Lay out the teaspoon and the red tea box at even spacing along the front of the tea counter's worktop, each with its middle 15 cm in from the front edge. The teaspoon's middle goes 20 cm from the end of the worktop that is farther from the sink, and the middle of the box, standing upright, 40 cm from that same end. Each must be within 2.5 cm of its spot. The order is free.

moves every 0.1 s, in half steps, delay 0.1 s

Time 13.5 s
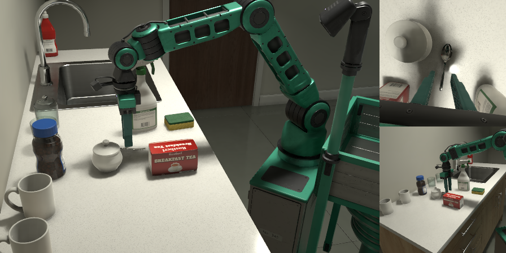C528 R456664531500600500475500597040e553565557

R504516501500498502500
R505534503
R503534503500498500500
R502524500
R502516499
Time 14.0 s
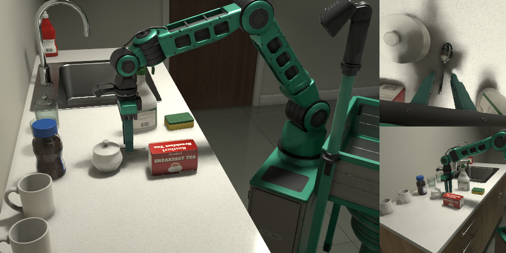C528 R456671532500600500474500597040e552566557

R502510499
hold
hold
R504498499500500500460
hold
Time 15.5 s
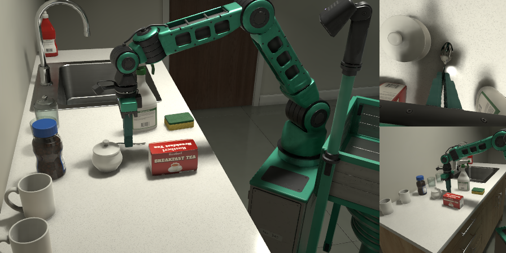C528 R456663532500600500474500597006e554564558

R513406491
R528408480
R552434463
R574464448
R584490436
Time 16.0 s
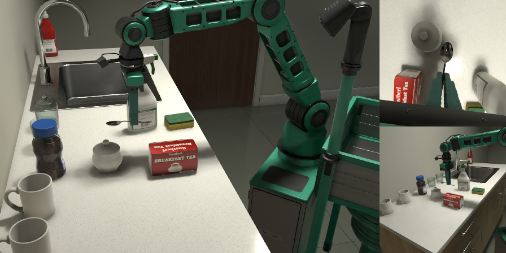C528 R466644525500600500474500597006e564558559

R583504430
R576510424
R568510422
R564512415500502500500
R558512413
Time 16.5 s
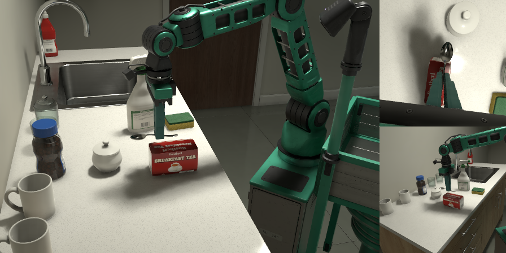C528 R486647505500600500475500597006e575554555

R555512408e493512468
R551512408
R552514404
R547514409
R547522409
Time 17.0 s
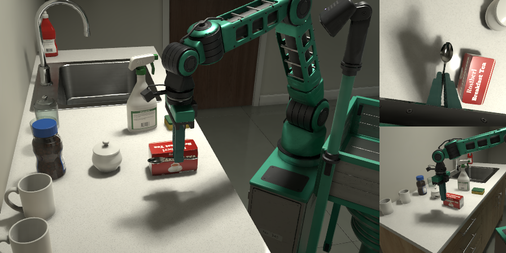C528 R500651480500600500475500597006e577557544

R546532414
R539542423
R531548442
R519548463
R511540482
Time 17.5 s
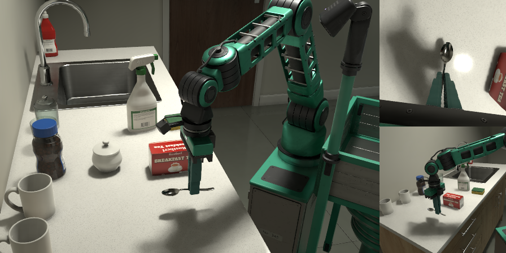C528 R508661463500600501475499597006e575561536

R504524493
hold
hold
R502498499500502500500
hold
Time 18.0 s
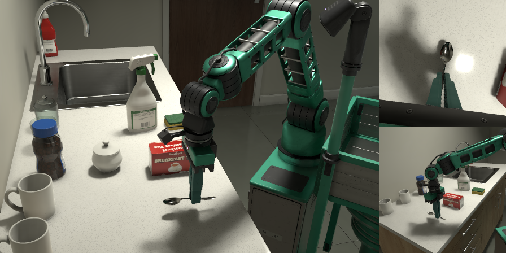C528 R509665461500600500475500597006e574563534

hold
hold
hold
hold
R500500500
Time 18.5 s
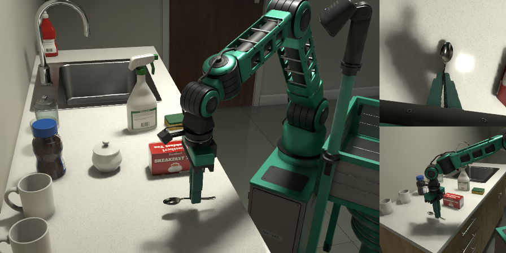C528 R509665461500600500476500597006e574563534

hold
hold
hold
R500518498
R500534498
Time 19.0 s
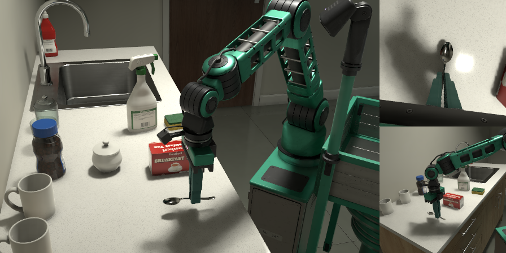C528 R508667461500600500476500597006e574563534

R500532500
R500520500
R500512498
R502508499500500500524
hold
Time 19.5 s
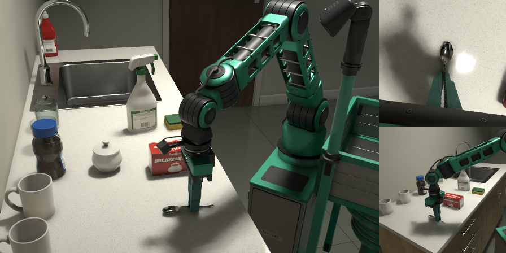C528 R508672461500600500476500597006e572564532

hold
hold
hold
hold
R504474501500500500540
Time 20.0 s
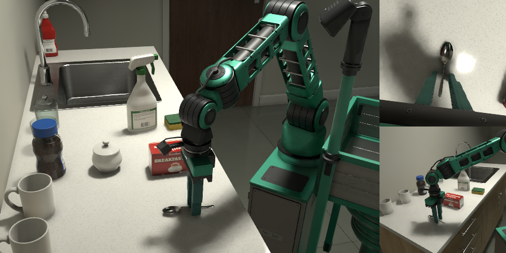C528 R508672462500600500476500597030e572564532

R507450504500500500540
R517430514500500500540
R525420525502500500540
R529414532502500500540
R530422530500500500540
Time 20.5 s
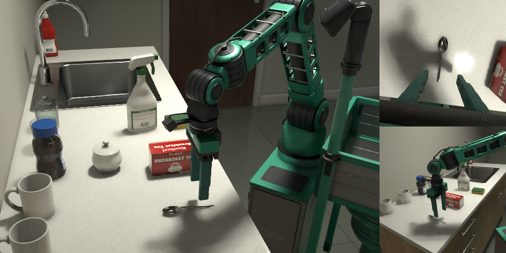C528 R513654467500600500476500597072e580558540

R525436525500500500540
R519454517502500500525
R511476507
hold
hold
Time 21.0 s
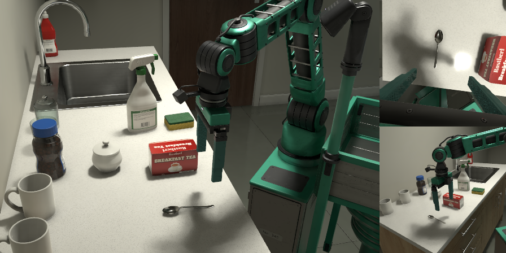C528 R517644471500600500476500597128e584554545

hold
hold
hold
hold
hold
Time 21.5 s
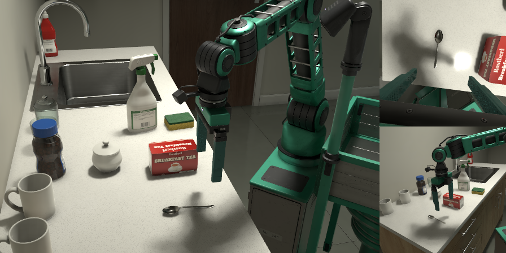C528 R516644471500600500476499597128e584554545

hold
hold
hold
hold
hold
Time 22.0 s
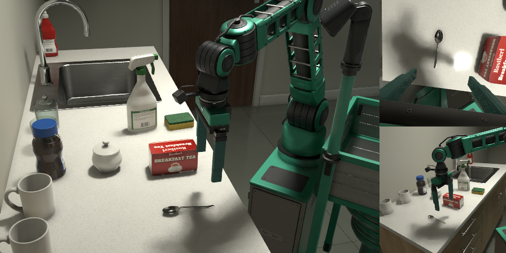C528 R516644471500600500476499597128e584554545

hold
hold
hold
hold
hold
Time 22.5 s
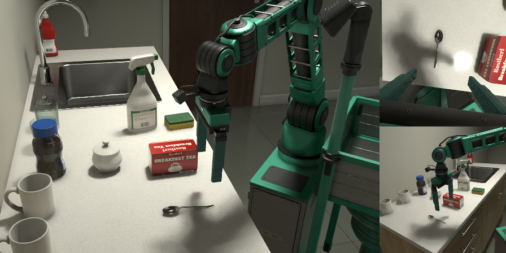C528 R516644471500600500476499597128e584554545

done
